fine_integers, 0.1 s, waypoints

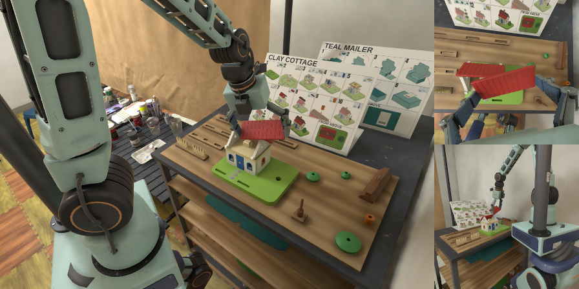R 448 120 185, 32 3 -95, 63 -76 18, 131. Base. Camera 113 -353 598, 30 74 -61, 89 -45 -11
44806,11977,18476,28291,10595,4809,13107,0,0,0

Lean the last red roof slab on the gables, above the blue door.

42619,15524,19048,29435,8830,5468,12169,0,-54,0
